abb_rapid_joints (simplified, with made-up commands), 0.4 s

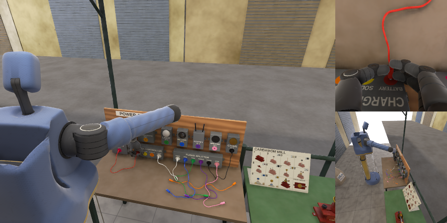R joints 80 35 -111 96 -61 -19 67, 767 -202 52, 15 -3 -99, 15 99 0, 2, tips 0 -15 159, 15 5 161, -15 14 161. Torso joints 911. Base. Camera -593 -644 1197, 88 11 -46, 11 -99 -1
MoveAbsJ [80.2,35.3,-111.4,95.6,-60.6,-18.9,67.5], v10, fine, tool0;
g_MoveTo 2.0;
Set_thumb [0.0,-14.9,159.2];
Set_index [15.2,4.8,161.0];
Set_middle [-15.2,14.3,160.6];
Set_torso [911.5];
Set_base [0.0,0.0,0.0];

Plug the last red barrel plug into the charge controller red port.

MoveAbsJ [80.1,34.8,-111.3,94.6,-60.7,-18.6,67.0], v10, fine, tool0;
g_MoveTo 0.0;
Set_thumb [0.0,-2.9,152.2];
Set_index [15.2,-4.9,154.9];
Set_middle [-15.2,4.4,155.7];
Set_base [0.1,-0.1,0.0];
